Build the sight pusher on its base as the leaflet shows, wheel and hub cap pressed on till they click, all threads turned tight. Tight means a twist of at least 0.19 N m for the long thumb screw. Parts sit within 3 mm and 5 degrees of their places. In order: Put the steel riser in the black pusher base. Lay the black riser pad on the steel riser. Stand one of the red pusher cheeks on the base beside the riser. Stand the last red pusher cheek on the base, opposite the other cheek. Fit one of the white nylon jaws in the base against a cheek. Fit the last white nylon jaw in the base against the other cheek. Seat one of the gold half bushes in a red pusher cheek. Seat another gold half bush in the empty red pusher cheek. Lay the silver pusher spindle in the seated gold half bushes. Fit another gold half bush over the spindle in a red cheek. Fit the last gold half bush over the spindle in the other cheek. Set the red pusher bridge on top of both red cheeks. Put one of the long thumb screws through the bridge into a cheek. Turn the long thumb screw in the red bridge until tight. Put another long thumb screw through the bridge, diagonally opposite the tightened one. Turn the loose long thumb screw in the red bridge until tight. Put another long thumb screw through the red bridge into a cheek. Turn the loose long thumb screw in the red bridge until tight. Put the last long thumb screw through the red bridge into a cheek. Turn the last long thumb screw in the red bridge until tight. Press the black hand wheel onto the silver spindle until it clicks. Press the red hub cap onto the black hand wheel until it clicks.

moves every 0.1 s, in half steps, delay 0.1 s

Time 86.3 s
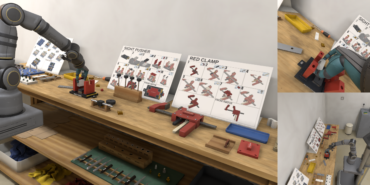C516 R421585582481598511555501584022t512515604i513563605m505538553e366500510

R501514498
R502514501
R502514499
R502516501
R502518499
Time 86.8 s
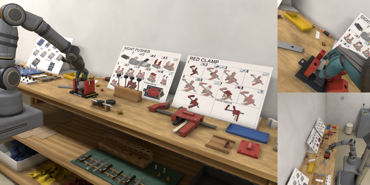C516 R421588582481598511555501584022t512515604i513563605m505538553e367501511

R502520501
R502522501
R500518500
R500514500
hold
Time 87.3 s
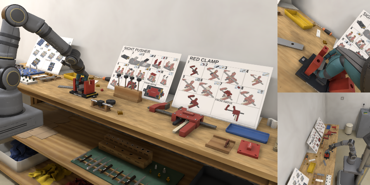C516 R422592582481598511555501584022t512515604i513563605m505538553e368501514

hold
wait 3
R502498501
R502494501
R502490501
R500484500
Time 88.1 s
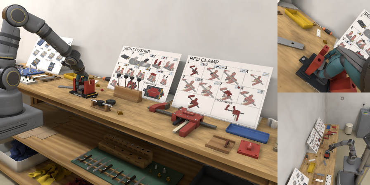C516 R422592582481598511555501584022t512515604i513563605m505538553e368501514

R500480500
R500478500
R502478501
R502478501
R502478501499500498500
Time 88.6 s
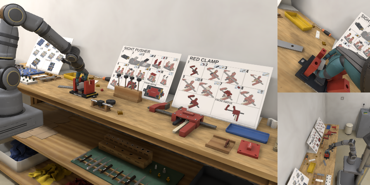C516 R421588582481598511555501584022t512515604i513563605m505538553e367501512

R502478499
R502480499494500492500
R506484500491500489500
R506488500487502486500
R506492500489502486500
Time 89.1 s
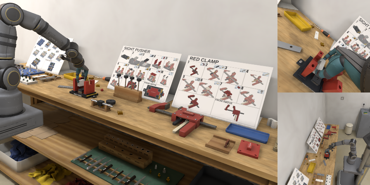C516 R422584582486599508555501584022t512515604i513563605m505538553e366500509

hold
hold
hold
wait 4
R500500500505500506500
R498500501509500511500
